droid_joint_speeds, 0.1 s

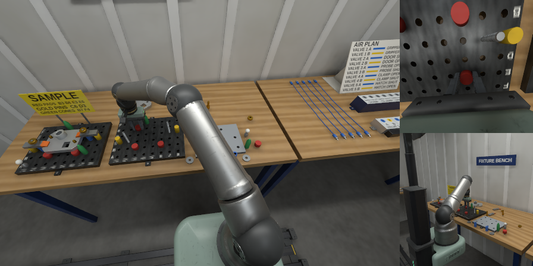R joints -21 60 31 61 -29 66 50, 589 395 35, 0 0 -100, 0 100 0, 29. Torso joints 510. Base. Camera 8 141 666, 62 -7 -78, -12 -99 0

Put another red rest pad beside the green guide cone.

[0.00, -0.02, -0.01, 0.05, -0.01, -0.07, 0.03, 0.60, 0.000, 0.000, 0.000, 0.00]
